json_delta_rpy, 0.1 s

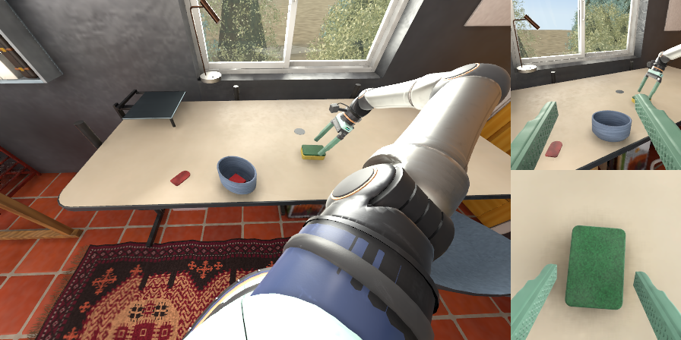R 273 -642 415, 35 31 -88, 64 -77 -2, 80. L 380 104 715, 25 -97 -7, -96 -25 12, 80. Camera 94 -57 885, 45 -48 -75, -73 -68 0

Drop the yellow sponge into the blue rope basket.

{"right": {"position": {"x": 2.2, "y": 2.0, "z": -8.5}}}
